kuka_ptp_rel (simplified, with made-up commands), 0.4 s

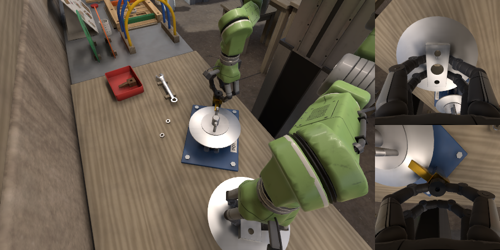R joints -35 -45 47 100 135 127 -100, 267 -63 912, 0 0 -100, 1 -100 0, 24, tips 19 -20 131, 18 20 130, -18 5 130, -18 -7 130. L joints 16 -9 51 68 124 143 -111, 476 314 975, 0 0 -100, 78 -63 0, 35, tips 19 25 146, 18 -26 146, -18 -26 146, -18 25 146. Torso joints 836. Base. Camera 635 324 1416, -29 -52 -80, -87 49 0

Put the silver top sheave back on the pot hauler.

R: PTP_REL {A1 -1.41, A2 6.26, A3 -6.34, A4 2.41, A5 -2.42, A6 3.76, A7 47.01}
R: GRIP(9.1)
R: SET_thumb({thumb_x 0.1, thumb_y 1.1, thumb_z -0.4})
R: SET_index({index_x 0.0, index_y -2.8, index_z -1.0})
R: SET_middle({middle_x 0.0, middle_y -2.2, middle_z -1.1})
R: SET_ring({ring_x 0.0, ring_y 2.5, ring_z -1.1})
L: PTP_REL {A1 -0.01, A2 -0.05, A3 0.03, A4 0.04, A5 -0.02, A6 0.02, A7 -0.01}
L: GRIP(19.9)
L: SET_thumb({thumb_x 0.0, thumb_y -0.1, thumb_z -0.9})
L: SET_index({index_x 1.0, index_y 0.0, index_z 0.5})
L: SET_middle({middle_x 0.0, middle_y 0.1, middle_z 0.9})
L: SET_ring({ring_x 0.0, ring_y 0.1, ring_z -1.0})
